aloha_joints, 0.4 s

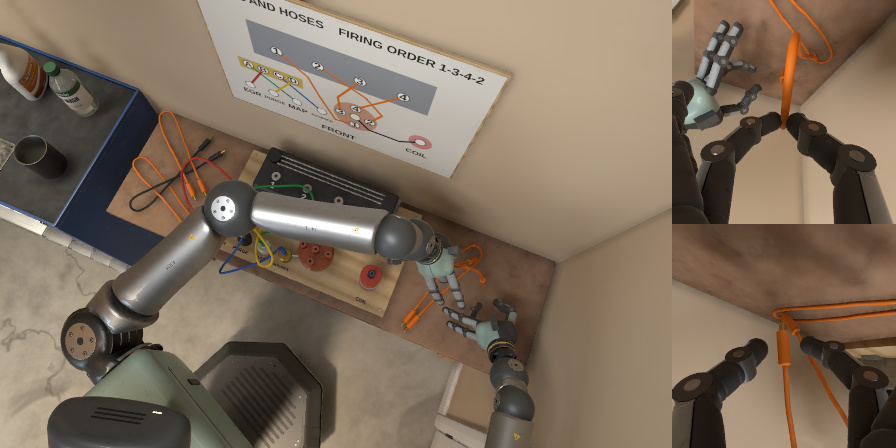R joints 86 55 -98 85 -33 6 -32, 730 -254 101, 56 46 -69, -80 53 -29, 26, tips 0 -23 145, 23 102 129, 0 21 147, -23 102 129. L joints 111 2 -97 64 -66 11 23, 681 -115 275, 34 -33 -88, 71 71 1, 2, tips 0 11 146, 23 -78 145, 0 -9 148, -23 -89 140. Torso joints 703. Base. Camera 349 -110 1309, 20 22 -96, 73 -68 0
[1.933, 0.029, -1.690, 1.111, -1.157, 0.197, 0.400, 0.02, 0.000, 0.011, 0.146, 0.023, -0.078, 0.145, 0.000, -0.009, 0.148, -0.023, -0.089, 0.140, 1.495, 0.954, -1.705, 1.479, -0.572, 0.100, -0.553, 0.21, 0.000, -0.023, 0.145, 0.023, 0.102, 0.129, 0.000, 0.021, 0.147, -0.023, 0.102, 0.129, 0.703, 0.000, 0.000, 0.000]

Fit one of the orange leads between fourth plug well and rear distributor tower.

[1.932, 0.030, -1.689, 1.115, -1.156, 0.195, 0.401, 0.00, 0.000, -0.014, 0.133, 0.023, -0.078, 0.145, 0.000, 0.026, 0.126, -0.023, -0.089, 0.140, 1.483, 0.818, -1.695, 1.378, -0.567, 0.060, -0.542, 0.21, 0.000, -0.023, 0.145, 0.023, 0.102, 0.129, 0.000, 0.021, 0.147, -0.023, 0.102, 0.129, 0.702, 0.000, 0.000, 0.000]
